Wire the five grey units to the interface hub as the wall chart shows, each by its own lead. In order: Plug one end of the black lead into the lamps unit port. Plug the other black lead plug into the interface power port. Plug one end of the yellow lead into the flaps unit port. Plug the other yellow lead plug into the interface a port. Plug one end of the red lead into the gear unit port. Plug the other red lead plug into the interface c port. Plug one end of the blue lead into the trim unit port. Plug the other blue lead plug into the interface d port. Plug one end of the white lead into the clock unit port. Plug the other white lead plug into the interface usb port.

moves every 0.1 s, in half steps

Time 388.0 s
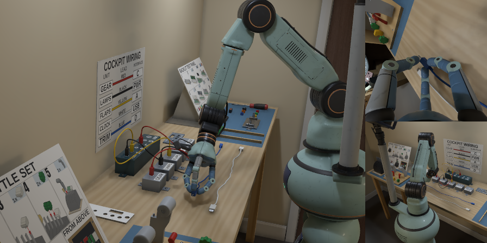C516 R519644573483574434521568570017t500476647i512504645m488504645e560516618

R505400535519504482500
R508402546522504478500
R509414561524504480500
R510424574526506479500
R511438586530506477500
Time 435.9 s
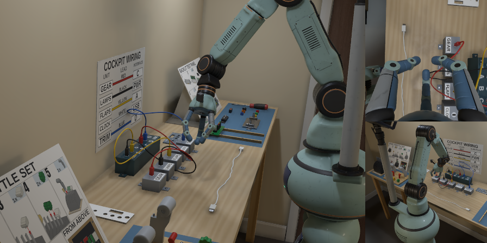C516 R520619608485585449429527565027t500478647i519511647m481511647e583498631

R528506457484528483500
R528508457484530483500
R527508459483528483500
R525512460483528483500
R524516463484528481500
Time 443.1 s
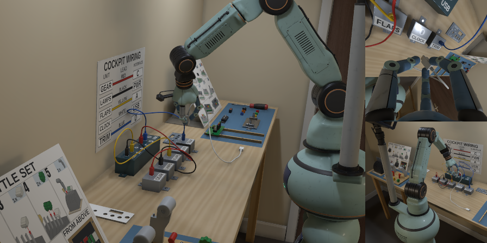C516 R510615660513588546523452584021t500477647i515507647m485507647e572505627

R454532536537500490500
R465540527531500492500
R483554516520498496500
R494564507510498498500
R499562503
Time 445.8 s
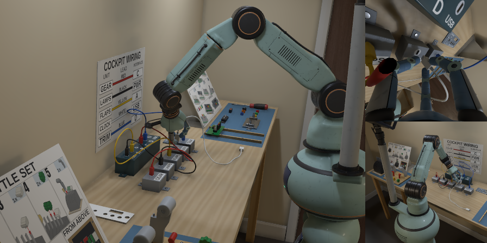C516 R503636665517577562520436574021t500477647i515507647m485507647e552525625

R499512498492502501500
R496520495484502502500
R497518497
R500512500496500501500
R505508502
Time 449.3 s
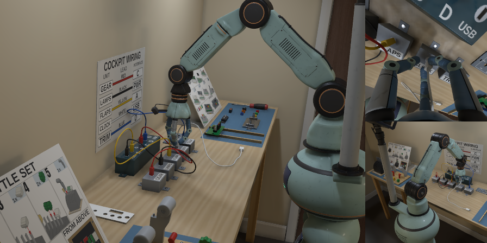C516 R504640666501600495527505596019t500477647i515504646m486503646e562517647

hold
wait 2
R501502502496488501500
R501502504493478503500
R501504504494484502500
R501506502
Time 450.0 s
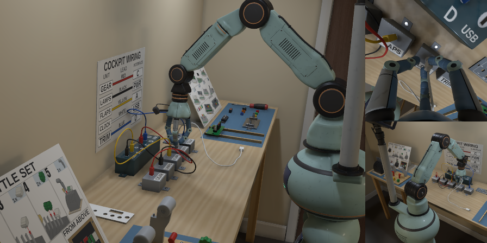C516 R504640666500600492517508598019t500477647i515504646m486503646e562518648

R500508500
R500510500
R501510502
R501512502
R501512502
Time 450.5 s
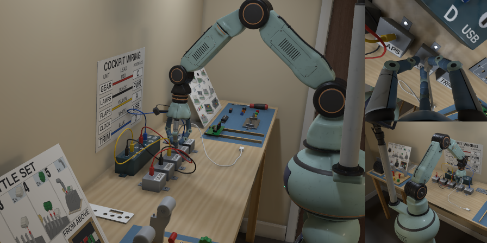C516 R504641666500600492517508598019t500477647i514504645m486502645e562518648

R500514500
R500512500
hold
hold
hold
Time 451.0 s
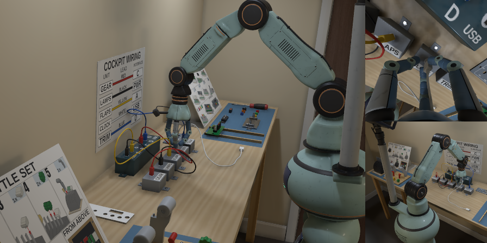C516 R504643666500600491517508598019t500477647i515503646m486501645e561519648

hold
R502504499501494504500
R504504499503490507500
R502506499
R501508502501498502500
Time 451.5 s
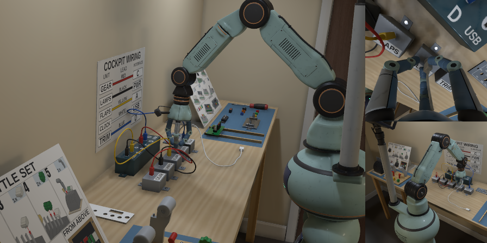C516 R504643666497600493512508599018t500477647i515504646m486501645e562518648

R503510501
R504510500
R502512499
R500512500
R498514501
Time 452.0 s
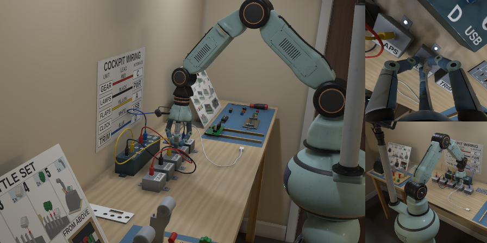C516 R504643666496600493512507599018t500477647i515503645m487500644e562518648

R496514501
R498514501
R503510501
hold
hold
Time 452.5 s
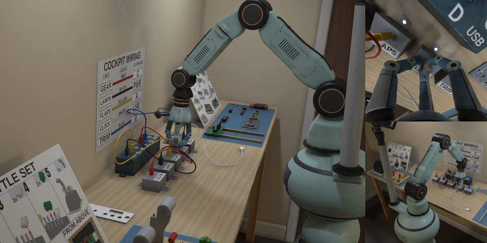C516 R504645666497600493512508599018t500477647i515503646m487499644e562519649

hold
R502508499500496506500
R504508500500492511500
R504508500500494506500
R503510501501496502500
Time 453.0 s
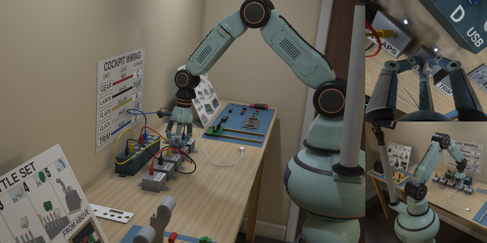C516 R505645666492599493507508599018t500477647i515503646m487499644e563517649

R503510501
R504512500
R503512501
R500514500
R498514501
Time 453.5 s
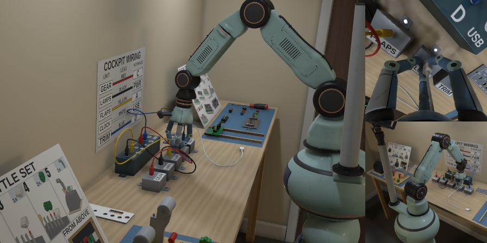C516 R505645666491599493506507600018t500477647i516503646m488498643e563517649

R498514501
R498516501
R500518500t500501499
hold
hold
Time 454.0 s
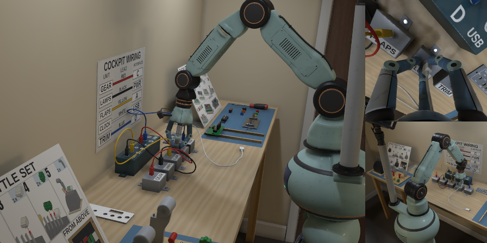C516 R505645667491599493506508600018t500477646i515503645m488497643e563518649

Rt500501499
R502516499
hold
Rt500499501
hold
R501516502496500500500
R501516502493500503500t500499501
hold
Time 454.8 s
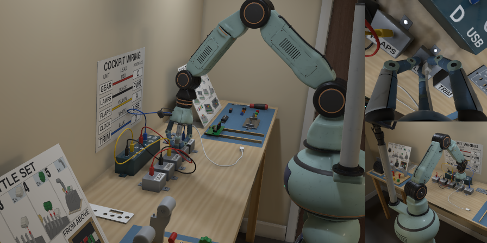C516 R505645667489599491506510599017t500478646i515502645m487497643e563518650

R501516502497502499500t500499502
hold
R503516501t500499500
hold
R500516500t500499499
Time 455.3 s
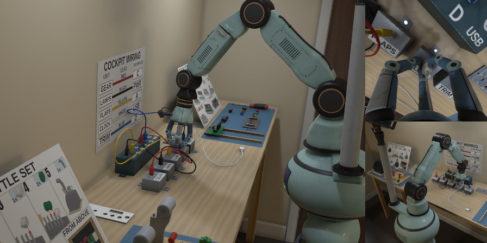C516 R505645667489599490507511599018t500477647i515502645m488497643e563518650

R498516501t500499499
R496516500
R498514501
R500514500
hold
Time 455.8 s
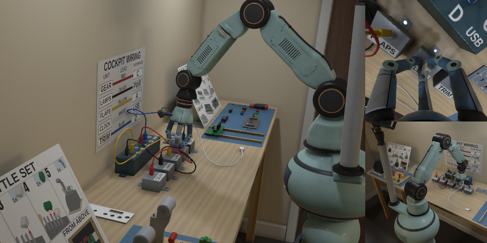C516 R504645667489599490507511599018t500476646i515502644m487496643e563518650

hold
hold
R502492499
R506468498497500499500
R516446491492502501500t500501501i484498493m514503495
R534432482486504501500i484496492m514501494
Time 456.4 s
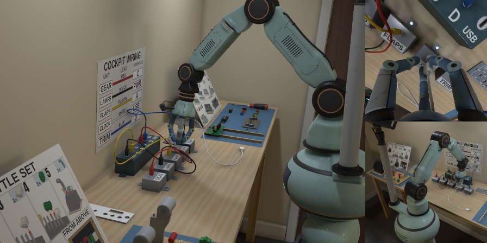C516 R507637665489598486508515599019t500477646i515505646m487500645e567514649

R556436469481504501500i484495492
R571450457479504502500
R578464441477506503500
R573478430477506501500
R563488421477504501500
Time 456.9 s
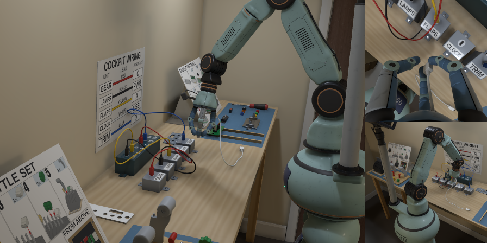C516 R525626650486594468512534593018t500477647i515505646m487499645e582501645

R552494410478504500500
R539498403478504500500
R525502395478504500500
R512504394480504499500
R503506393480504499500
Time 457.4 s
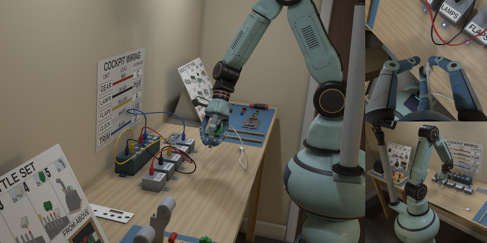C516 R532626622483586453515550585018t500477647i515505646m487499644e585497638

R499512395480504499500
R498520397478504500500
R497532400477504501500
R498546408477504501500
R498562425478504500500
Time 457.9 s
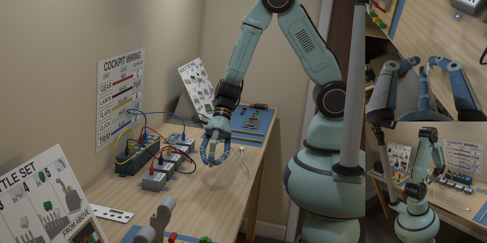C516 R532634596482576438518565574018t500477647i515505646m487499644e574503632

R500570446481504501500
R500564472487504501500
R501552491494502500500
R501540502
R502532506
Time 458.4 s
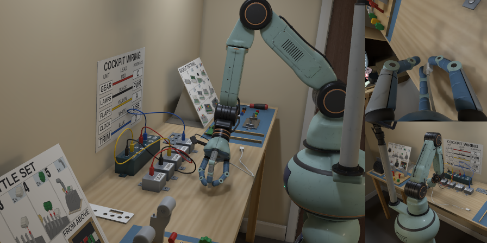C516 R532648591481571432520571568018t500477647i515505646m487499644e559517632

R503526507
R502524506
R502522506
R502520506
R501512504
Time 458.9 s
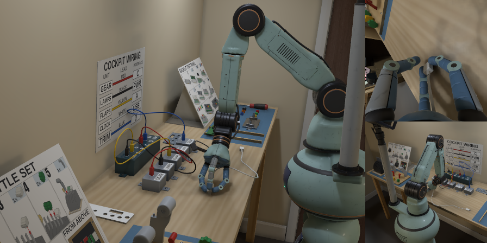C516 R533654592481571432520571568018t500477647i515504646m487499644e554523634

hold
hold
hold
Ri488497495m510501496
Ri496499499m504500499
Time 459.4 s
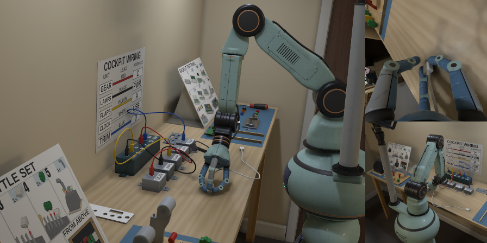C516 R533654592481571432519571568018t500477647i515504646m487498644e554523634

Rt500499500i501501500m499501500
Rt500496500i503502500m497502500
Rt500494500i504503500m496504500
Rt500494500i509508500m488511501
Rt500498500i507508500m491512502
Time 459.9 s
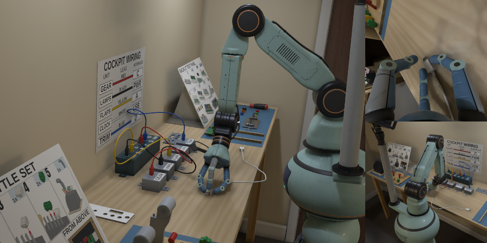C516 R532654592481571432520571568028t500472647i520507646m482502644e554523634

Rm493511502
Ri504507501
Ri503507502m499505501
Ri503508502m498506502
Ri503508502m498507502
Ri504509502m498508502
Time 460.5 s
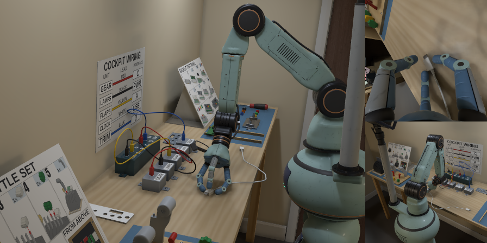C516 R532654592480571432519571568036t500472647i523511645m477510646e554523634

R501500502i504509503m498508502
R500486506i504510503m498509502
R503468512
R507456523m499503501
R511454534i499497499m500497499
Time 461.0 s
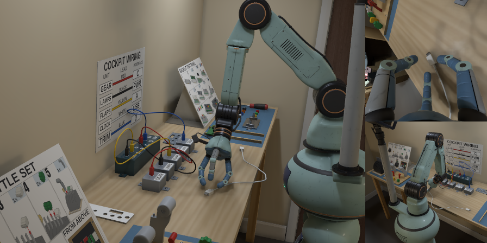C516 R533647596480571432520571568046t500472647i527520648m475518648e559517635

R513458542i498494499
R511464543m501496499
R509476533i498497499
R506486521
R503492512
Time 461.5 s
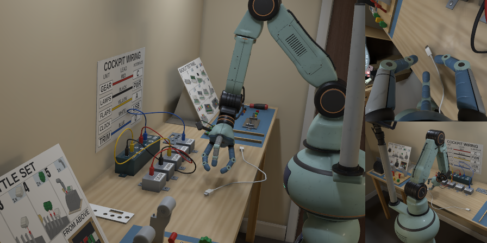C516 R536639605480571432520571568040t500472647i524514647m476514647e567510641

hold
hold
R500500500
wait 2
R499514486496514501500t500505500i496497500m504497500
R498528473493528503500
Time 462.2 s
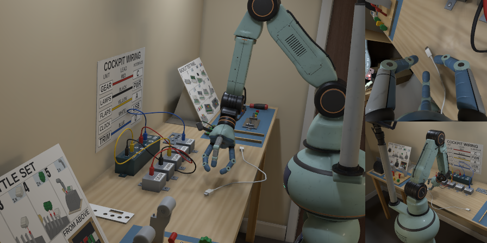C516 R536641603475569432524572565036t500474647i523513647m477513647e567511641

R499534466493532503500t500505500i496497500m504497500
R497534467493532505500t500503499i496498499m504498499
R498534468495532504500t500508497i490494496m510494496
R498534473495528504500t500501500i499500500m501500500
R496530478497518503500
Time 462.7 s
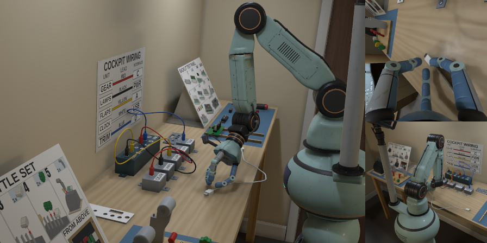C516 R534650595456565438537576553021t500481645i516509645m484509645e556522636

R494528485
R494524491
R499520498
R500510500
hold
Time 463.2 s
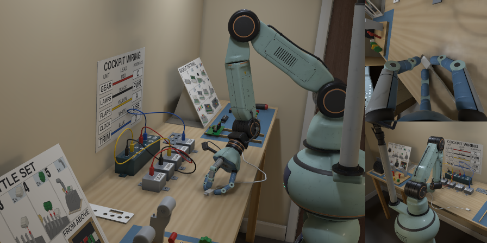C516 R534654593454564438538577552024t500479646i518508646m482507645e551528634

R499504498i501504501m499505501
Ri501505501
Ri501506502m498506502
Rm498507502
Ri501507502
Rm498508502
Ri501508502m498509502
R498502494i502509502m498509503
R497500493m497510503
R497504493i502509502
R498510494m497508502
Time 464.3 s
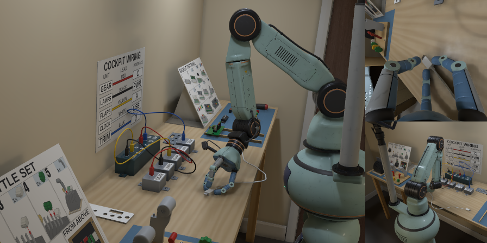C516 R533653593454564439538577552026t500479647i519511646m483511646e551527633

Rm496508502
hold
Rm495509503
hold
Rt500499500i492496501m507496501
Ri488494496m512493496
Ri489495496m511494496
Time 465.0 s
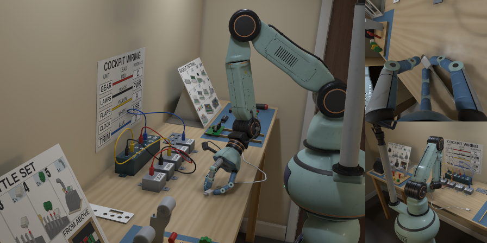C516 R533654593454564439538577552021t500478647i516506647m485506646e551528633

Ri493500498m508499497
Rm508501498
Rm508500498
Ri493501499
hold
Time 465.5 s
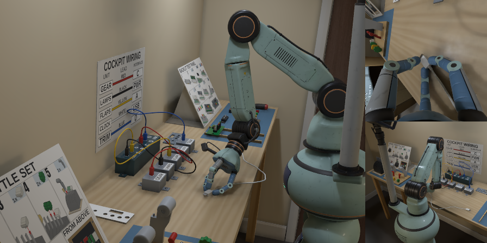C516 R533655592454564438538577552019t500478646i515505646m486504646e551528633

hold
hold
hold
R499472503502500499500
R500438504506500498500
R499412509511498496500
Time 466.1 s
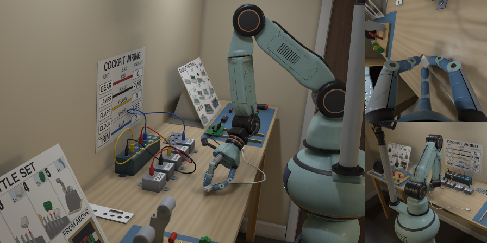C516 R533648593455566440538575553020t500478646i516506647m486505647e556520632

R500404517517496493500
R500396526524496490500
R500400532528496489500
R498414539528496489500
R495430547530494488500
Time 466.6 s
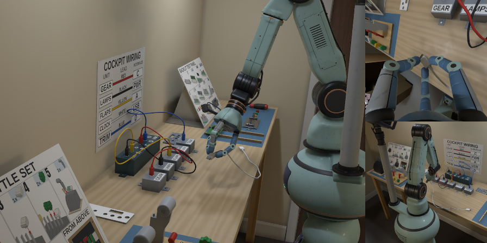C516 R533623600462580454542559569020t500478646i515506648m486505647e592493627

R493442557532494489500
R494454565534494489500
R495466573535494486500
R493480578535494484500
R490488582536494483500
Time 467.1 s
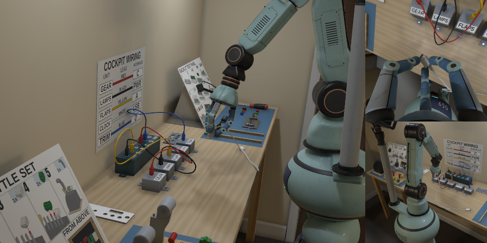C516 R532612619474594478542532585020t500478646i516506648m486505647e606488627

R484494584536494483500
R479498582536494483500
R474502579536492481500
R466504576536492481500
R460506572536494481500
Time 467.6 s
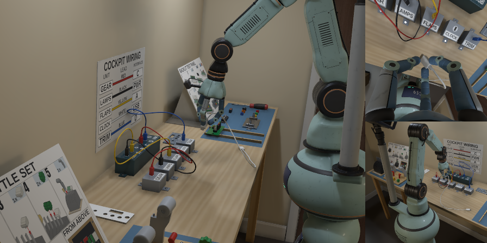C516 R526611641489599508539497592020t500478646i516506648m486505647e598491628

R453508566538494481500
R450510559536492481500
R447514551536492481500
R448516547535492480500
R447520540535492480500
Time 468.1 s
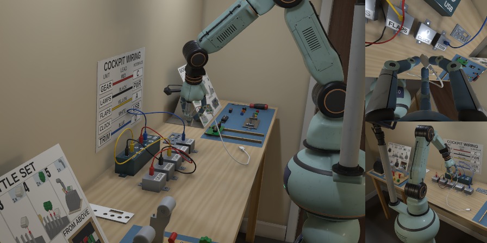C516 R514613657504593537529463588020t500478646i516506648m486505647e578500628

R452522536535494480500
R462526528533494480500
R470532523529494482500
R480544514522496485500
R490558506512498491500
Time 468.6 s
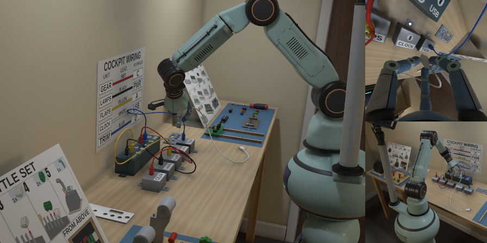C516 R504621664517578560517438577020t500478646i516506648m486505647e560515626

R497562503506498498500
R501558502
R502544499
R502530499500500500500
R500518500
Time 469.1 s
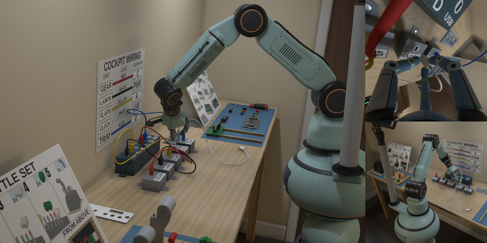C516 R504633665517576562515436575020t500478646i516506648m486505647e554523625

R500508500
R500504500
hold
hold
hold
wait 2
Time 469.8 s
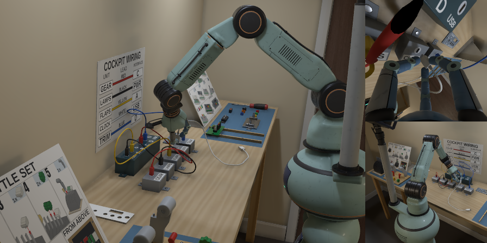C516 R504635665517577562515436575020t500478646i516506648m486505647e553524625

R499510498495492504500
R497520497490486506500
R499518498491490504500
R501510502
R502508506
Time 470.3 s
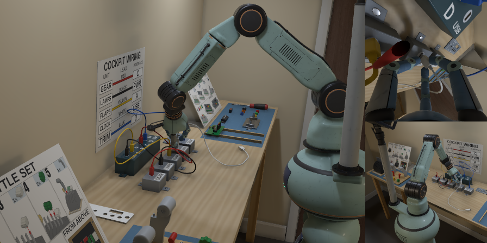C516 R504639665511580559512440579020t500478646i516506648m486505647e554523626

R504508505
R503506501
R500506500
hold
hold
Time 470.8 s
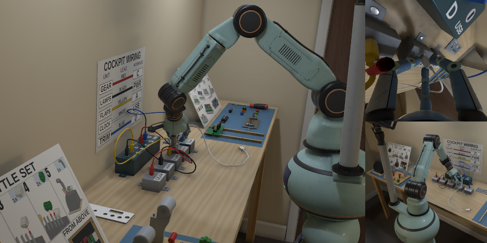C516 R504640665511580559512440579020t500478646i516507648m486505647e553523627

hold
R500500500486500503500
R501500502473500507500
R501498504467500509500
R501498502467500509500
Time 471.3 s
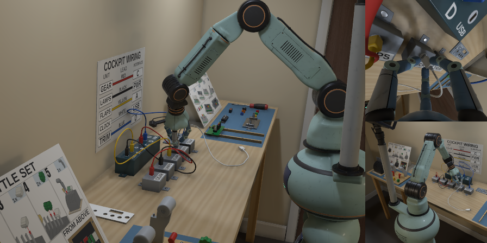C516 R504640665507590543514456589020t500478646i516508648m486506647e557519631

R499498503467502509500
R500498504467502509500
R501500504467500509500
R501500504467500509500
R500500504465500510500
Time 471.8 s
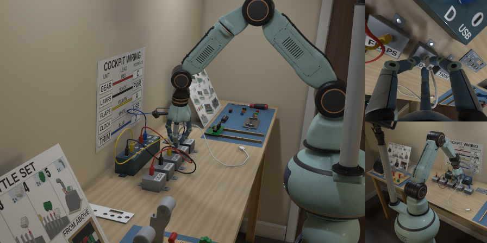C516 R504639665500598517517483597020t500478646i516508648m486505646e562515639

R500498504469500508500
R499502503481500506500
hold
R501504502
R501504504
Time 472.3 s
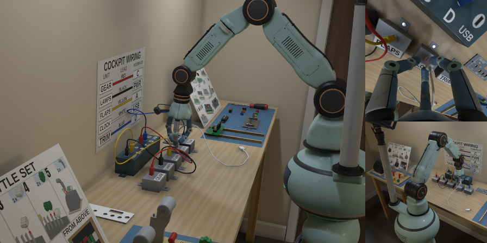C516 R504639665496600503518498598020t500478646i516507648m486505646e564514644

R501504504
hold
hold
R500504500
Ri491497499m511497497
